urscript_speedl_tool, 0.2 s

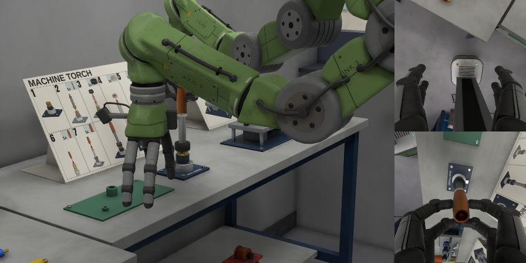R -36 363 1752, 2 99 11, -90 -3 44, 21, tips 20 -17 130, 18 19 131, -18 5 129, -18 -5 129. L -85 376 1087, 0 100 0, 21 0 98, 126, tips 18 74 147, 18 -74 147, -18 -74 147, -18 74 147. Base. Camera 1363, 0 25 97, 100 1 0

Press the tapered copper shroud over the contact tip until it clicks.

speedl(in_tool([0.003, -0.004, 0.026, 0.00, 0.00, 0.00]), a=5) # right
rq_move(244) # right
set_thumb([0.000, 0.000, 0.000]) # right
set_index([0.000, 0.000, 0.000]) # right
set_middle([0.000, 0.000, 0.000]) # right
set_ring([0.000, 0.000, 0.000]) # right
speedl(in_tool([0.000, 0.000, 0.000, 0.00, 0.00, 0.00]), a=5) # left
rq_move(0) # left
set_thumb([0.000, 0.000, 0.000]) # left
set_index([0.000, 0.000, 0.000]) # left
set_middle([0.000, 0.000, 0.000]) # left
set_ring([0.000, 0.000, 0.000]) # left
set_base([0.000, 0.000, 0.00])
